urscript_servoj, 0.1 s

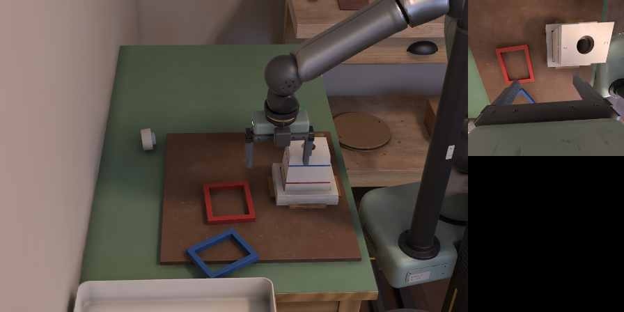R joints -83 10 1 111 -6 60 98, 103 424 971, 9 -2 -100, -18 -98 1, 110. Torso joints 425. Base. Camera -1019 840 1904, 76 -22 -61, -26 -96 2
servoj([-1.4563, 0.1719, 0.0139, 1.9321, -0.1031, 1.0539, 1.7067])
rq_move(0)
set_torso([0.425])
set_base([0.000, 0.000, 0.0000])

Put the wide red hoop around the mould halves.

servoj([-1.4664, 0.3070, 0.0212, 1.8274, -0.1466, 1.0191, 1.7237])
